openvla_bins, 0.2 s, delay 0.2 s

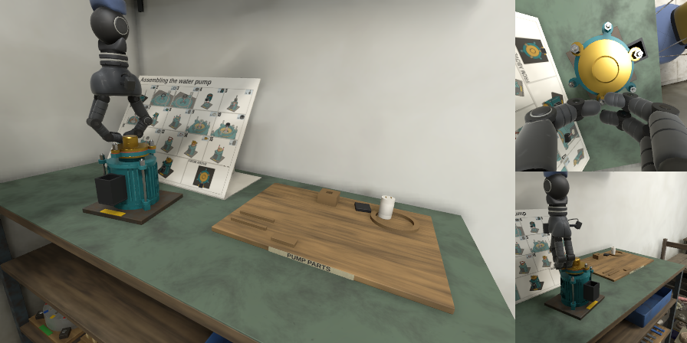R -348 -80 667, -4 95 30, -71 18 -68, 1, tips 0 -12 158, 15 14 160, -15 9 159. Base. Camera 303, 4 -95 -30

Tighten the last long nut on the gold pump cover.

128 128 128 127 139 132 0 128 126 129 128 130 129 128 130 129 128 128 128
